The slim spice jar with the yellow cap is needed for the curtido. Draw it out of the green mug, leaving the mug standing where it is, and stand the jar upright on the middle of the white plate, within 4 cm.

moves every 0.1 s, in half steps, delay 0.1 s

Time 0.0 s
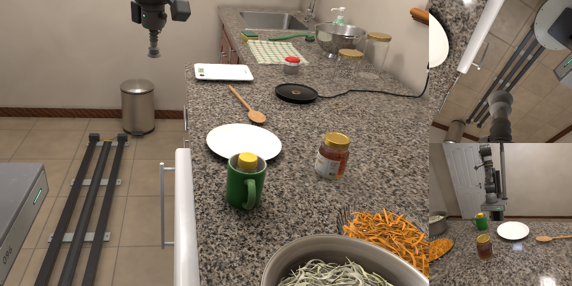C530 R476555416499600509435507424040e396497379

hold
R502502501
R507508501501500496500
R517518498502502491500
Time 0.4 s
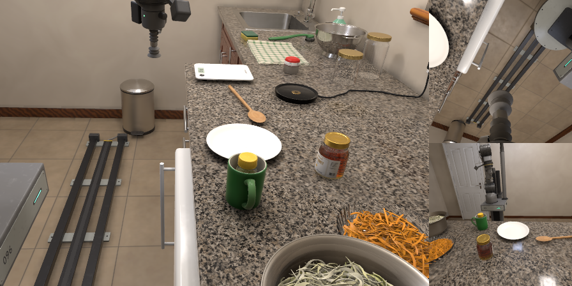C530 R476555416499600509435507424040e396497379

R528530497504504485500
R539542496505504478500
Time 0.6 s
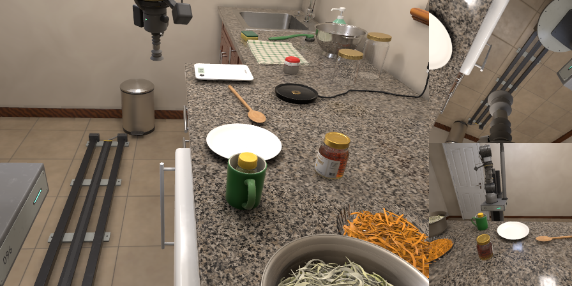C530 R478557416502599510435509425040e396497379

R546548494506504474500
R550552492505506471500
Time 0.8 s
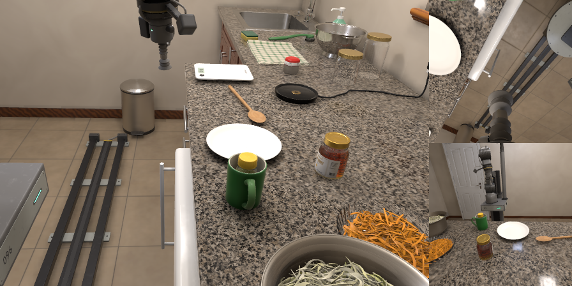C530 R482562416510599512435516426040e397497379

R554554487506506467500
R554554484507506462500
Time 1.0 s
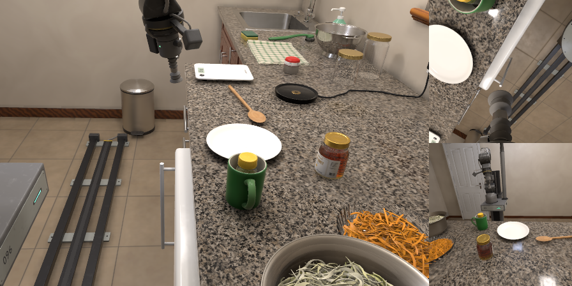C530 R488568415521597514435524428040e398498379

R549552481506506461500
R546546478506504461500
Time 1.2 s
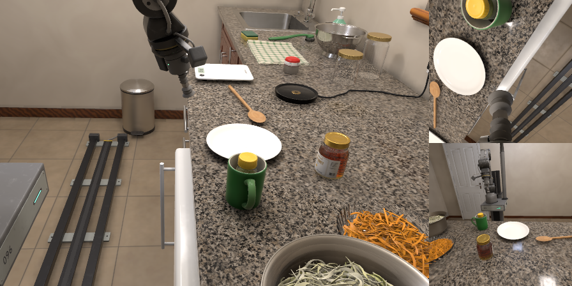C530 R494574413534593516438535430040e399498379

R539538477506504461500
R530532476506504461500
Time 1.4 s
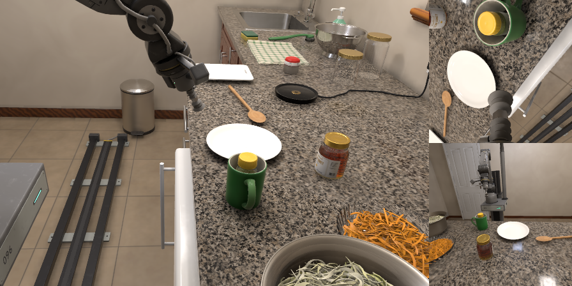C530 R499579411547586517443545432040e400498380

R522526479505502463500
R515520481504502467500
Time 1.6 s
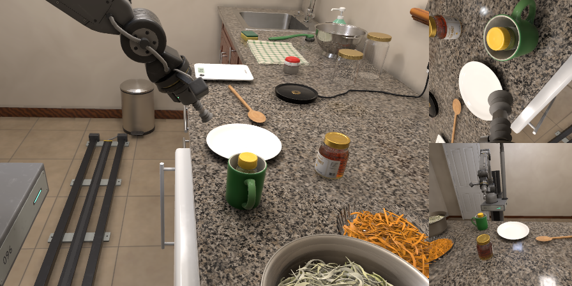C530 R502583409560578518449554433040e401498379

R509514482503502474500
R505508484502502478500
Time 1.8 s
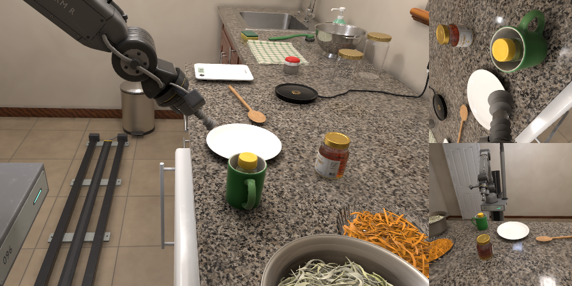C530 R504585407569570519456561435040e402498379

R503504490503502484500
R499504494500500490500
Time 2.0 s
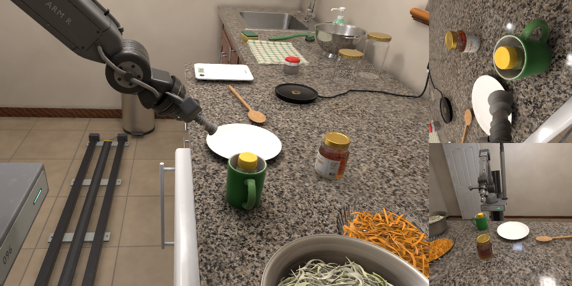C530 R505586405575563519461566436040e403498379

R501502496
hold
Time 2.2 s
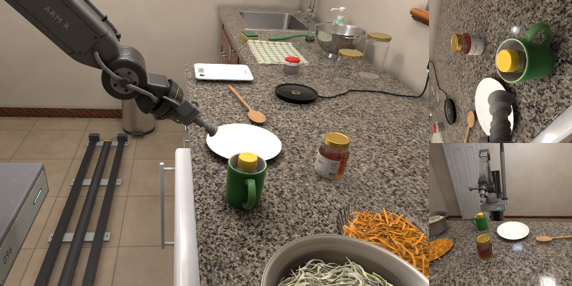C530 R505586404577560519463567436040e403498379

R500500500
hold
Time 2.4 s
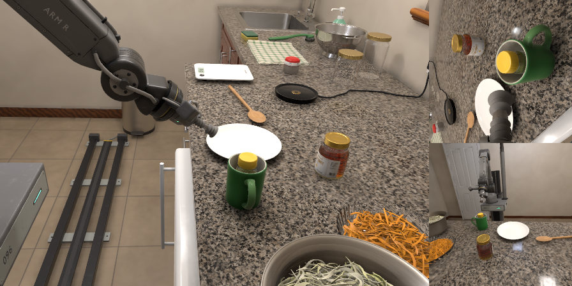C530 R505586404578560519464567436040e403498379

hold
R504500501501500506500
R510500503499500514500
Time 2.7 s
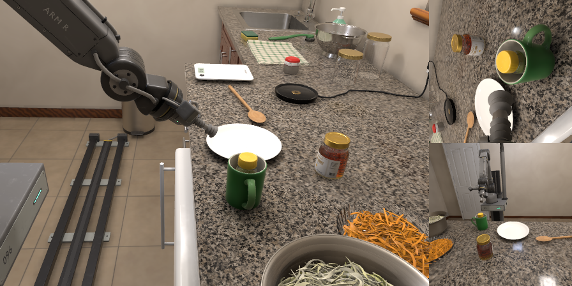C530 R505586404577561519463567436040e403498379

R517500504494500523500
R522502505492500529500
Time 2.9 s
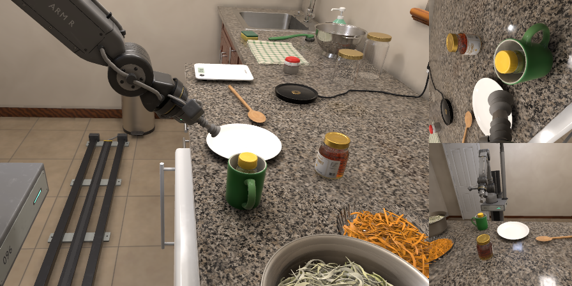C530 R507586404573566518459564435040e404499379

R523502506492500532500
R527504504492500532500
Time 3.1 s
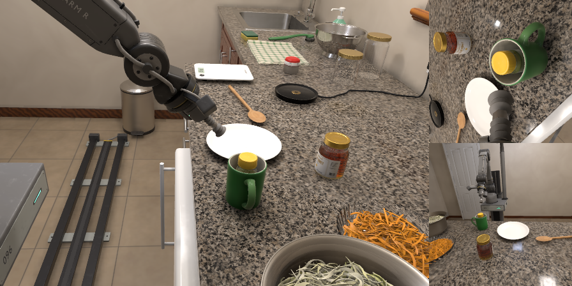C530 R509587405565575516452556433040e407499380

R532506505492500532500
R535510508491500534500
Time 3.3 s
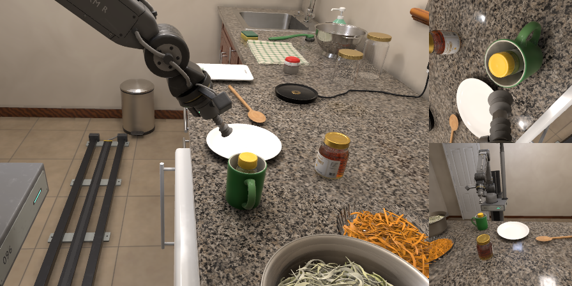C530 R512587405555583513445548431040e411501381

R536514509492500532500
R535518508494500533500
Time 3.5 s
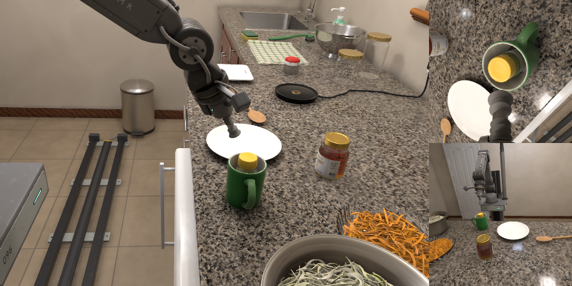C530 R516588406544589510440538430040e417503383

R529522505494500533500
R522526505492500532500
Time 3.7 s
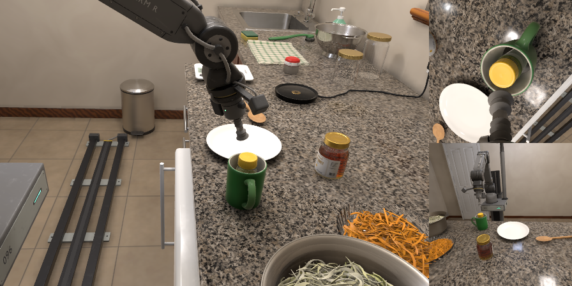C530 R520590407532595508435528429040e425507385

R515526504492500532500
R510526503492500532460
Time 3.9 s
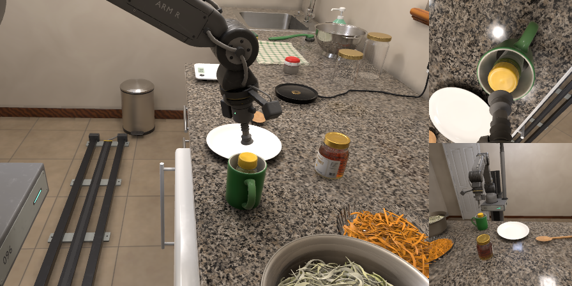C530 R522593408520598505432517428040e432511386

R507522501494500526500
R503518500495500519500
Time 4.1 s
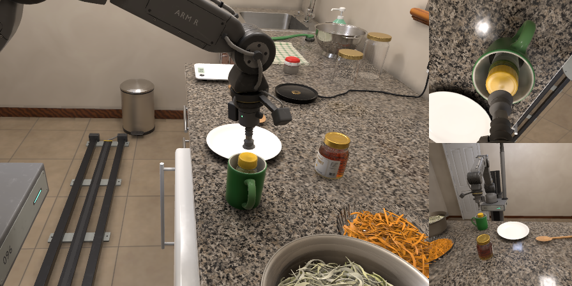C530 R523596408508600502431507428040e438516388

R500518500497500513500
R500522500
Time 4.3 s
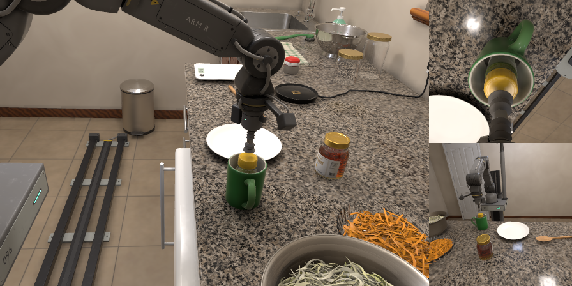C530 R523598408501600500431501428000e442519389

R500520500
R500516500
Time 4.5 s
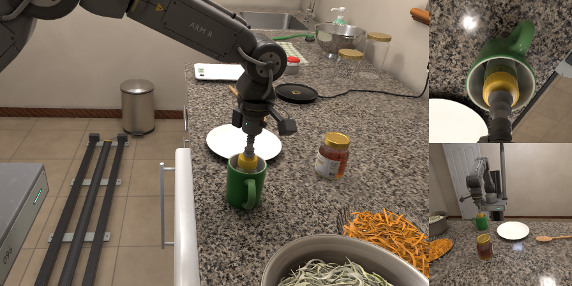C530 R524601408500600500431500428000e443521389

R500510500
R500506500
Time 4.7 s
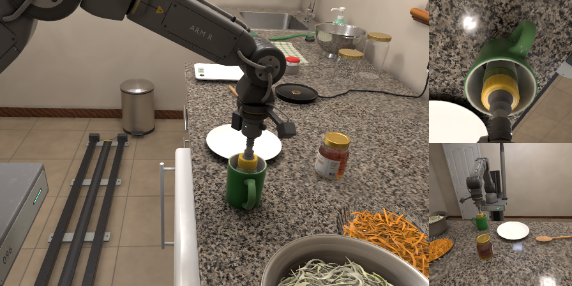C530 R523601408500600500431500428000e444522389

hold
hold
R500486500
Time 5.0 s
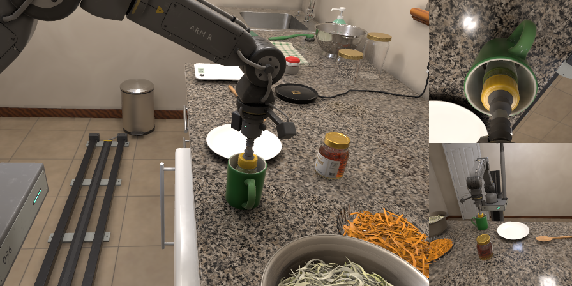C530 R523602408500600500431500428000e444522389

R500466500
R500436500
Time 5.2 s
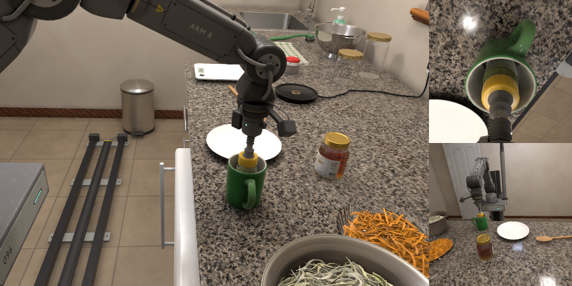C530 R524600408500600500431500428000e443521389

R500416500
R500410500
